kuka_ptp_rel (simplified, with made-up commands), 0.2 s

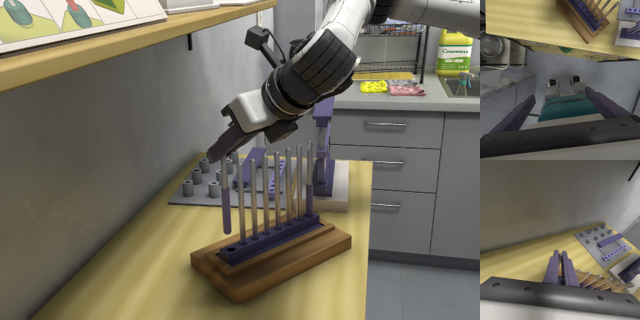R joints 104 -3 -110 69 -115 101 -62, 614 -91 234, 52 -58 -62, -75 -66 0, 8. L joints 121 18 -73 123 -51 94 -68, 210 35 327, 0 0 -100, 0 -100 0, 128. Torso joints 389. Camera 600 650 493, -2 -94 -35, -100 4 -4

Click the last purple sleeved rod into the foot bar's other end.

R: PTP_REL {A1 -1.33, A2 -0.45, A3 -0.72, A4 0.56, A5 -0.47, A6 -0.26, A7 1.76}
R: GRIP(0.0)
